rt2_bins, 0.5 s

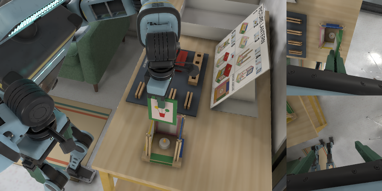R 365 -257 291, 0 0 -100, 0 -100 0, 110. L 541 26 268, 7 0 -100, 6 -100 0, 3. Base. Camera 695 -487 904, -26 61 -75, 92 39 0

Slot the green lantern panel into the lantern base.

0 128 128 128 128 128 128 0 138 114 126 128 127 150 255 128 128 128
